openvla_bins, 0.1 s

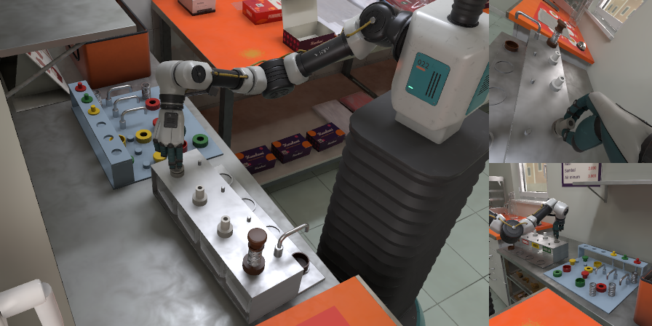R -180 -7 1307, -7 75 65, 1 66 -75, 14, tips 15 33 123, 24 62 125, 7 61 125, -10 43 56, -22 42 51. Base. Camera 1834, 7 -74 -67

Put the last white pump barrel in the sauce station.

128 129 128 128 128 128 0 128 124 129 128 131 129 128 130 129 128 128 128 128 128 128 128 128 128
